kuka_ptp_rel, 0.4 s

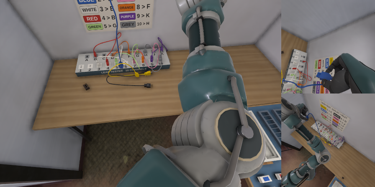R joints 104 53 -53 95 68 -106 2, 546 -295 596, 16 -38 -91, 93 36 1, 6, tips 16 31 124, 16 61 126, 6 45 63, -10 43 56, -22 42 51. Torso joints 784. Base. Head -45 57. Camera 103 -54 691, 38 -38 -84, -71 -71 0

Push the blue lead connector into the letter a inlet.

GRIP(0.0)
SET_thumb({thumb_x 1.5, thumb_y -0.4, thumb_z -0.1})
